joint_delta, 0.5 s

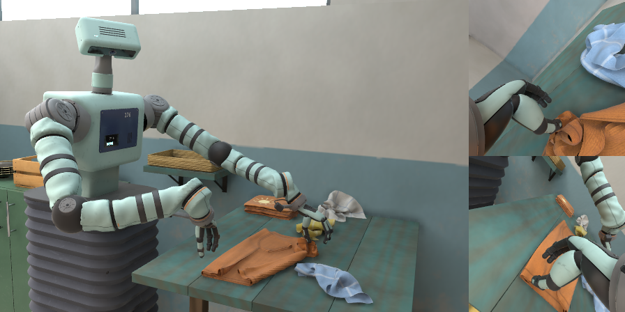R joints 39 32 -31 90 102 -94 -24, 463 -108 873, 0 0 -100, 0 100 0, 37, tips 13 15 104, 18 64 105, 3 64 105. L joints 62 21 -45 41 37 -52 59, 705 173 853, 14 1 -99, -99 -10 -14, 36, tips 13 -15 104, 18 -64 105, 3 -64 105. Torso joints 292. Base. Camera 985 -1119 1324, -40 90 -16, 91 41 3

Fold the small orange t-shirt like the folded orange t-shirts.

R500500500500500500500499t500500500i500500500m500500500 L463616496676625472395499t500500500i500499500m500500500 B500500500
